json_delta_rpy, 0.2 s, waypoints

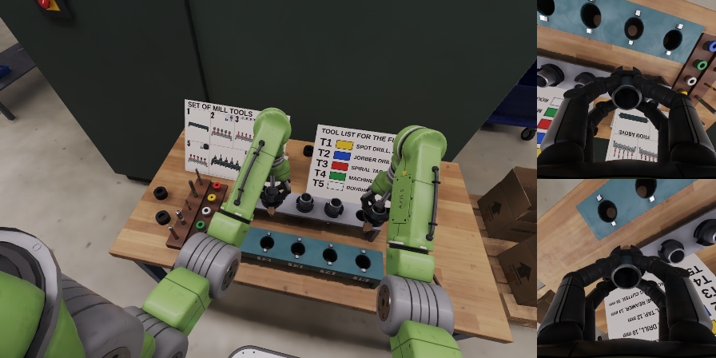R 552 -203 246, 0 0 -100, 46 89 0, 14, tips 19 -15 145, 18 15 145, -18 16 146, -18 -16 145. L 546 101 247, 1 0 -100, -22 98 0, 14, tips 19 15 145, 18 -14 145, -18 -16 145, -18 17 146. Base. Camera 115 15 879, 60 13 -79, 21 -98 0

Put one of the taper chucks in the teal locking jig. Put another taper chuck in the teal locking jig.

{"right": {"position": {"x": -53.4, "y": -0.3, "z": 7.7}, "rotation": {"roll": 0.0, "pitch": 0.4, "yaw": 7.5}, "grip": 0.00, "thumb": {"thumb_x": -0.7, "thumb_y": 19.2, "thumb_z": -9.3}, "index": {"index_x": 0.0, "index_y": -27.8, "index_z": -14.8}, "middle": {"middle_x": 0.0, "middle_y": -29.8, "middle_z": -15.9}, "ring": {"ring_x": 0.0, "ring_y": 29.1, "ring_z": -15.3}}, "left": {"position": {"x": -53.7, "y": -1.7, "z": 5.5}, "rotation": {"roll": -0.1, "pitch": 0.6, "yaw": -3.0}, "grip": 0.00, "thumb": {"thumb_x": -0.9, "thumb_y": -16.4, "thumb_z": -7.9}, "index": {"index_x": 0.0, "index_y": 26.5, "index_z": -13.9}, "middle": {"middle_x": 0.0, "middle_y": 28.4, "middle_z": -15.0}, "ring": {"ring_x": 0.0, "ring_y": -29.6, "ring_z": -15.7}}, "base": {"forward": 0.2, "left": 0.0, "turn_left": 0.0}}
